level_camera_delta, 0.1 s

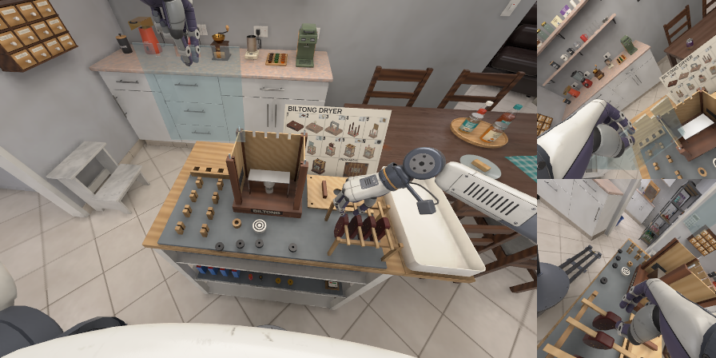R 237 508 308, 0 100 0, -99 0 11, 22, tips 15 28 124, 24 65 125, 6 65 125, -10 40 66, -22 39 60. L -158 147 446, 0 100 0, -11 0 -99, 0, tips 15 -40 124, 23 -54 125, 1 -52 125, -9 -36 64, -21 -41 52. Base. Head 6 50. Camera 692, 0 76 65, 100 0 0

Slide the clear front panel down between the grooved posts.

R500500500t500501499i500499500m500500500r500500500l500500499 L558500488500500500500t504471487i497514494m504513493r500500500l500500500 B500500500
